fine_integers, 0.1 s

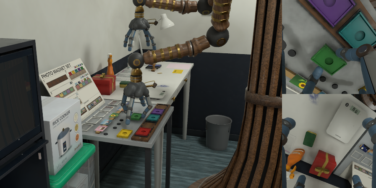R 745 -177 302, 0 0 -100, 0 100 0, 195, tips 0 -110 179, 109 0 179, 0 109 179, -109 0 179. L 496 250 27, 0 0 -100, -97 -25 0, 51, tips 0 35 178, 136 0 166, 0 -35 179, -134 0 166. Base. Camera -343 1548 631, 50 -81 -30, -85 -53 0
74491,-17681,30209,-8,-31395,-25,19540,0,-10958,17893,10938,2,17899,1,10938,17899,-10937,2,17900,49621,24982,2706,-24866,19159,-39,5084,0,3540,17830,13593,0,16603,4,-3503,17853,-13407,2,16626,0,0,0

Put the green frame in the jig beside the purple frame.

74478,-17688,30221,-8,-31409,-27,19540,0,-10955,17894,10935,2,17901,1,10935,17901,-10935,2,17901,49285,23360,5151,-24881,19168,-23,3620,0,3382,17783,13933,0,16247,5,-3294,17775,-13399,2,16622,-15,-5,-3
